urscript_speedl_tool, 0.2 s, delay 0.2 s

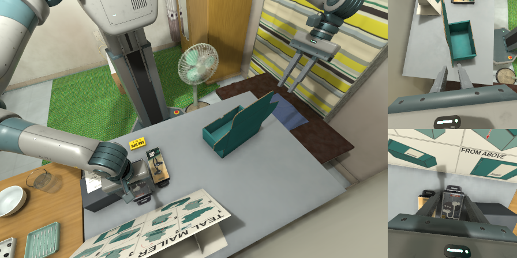R -229 627 195, 0 100 0, -92 0 -38, 77. L 312 428 502, -35 90 -26, -59 0 81, 32. Base. Camera 661, -5 80 60, 100 6 0

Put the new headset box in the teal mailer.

speedl(in_tool([-0.103, -0.002, 0.004, 0.00, 0.00, 0.00]), a=5) # right
rq_move(102) # right
speedl(in_tool([0.000, 0.000, 0.000, 0.00, 0.00, 0.00]), a=5) # left
rq_move(192) # left
set_base([0.000, 0.000, 0.00])
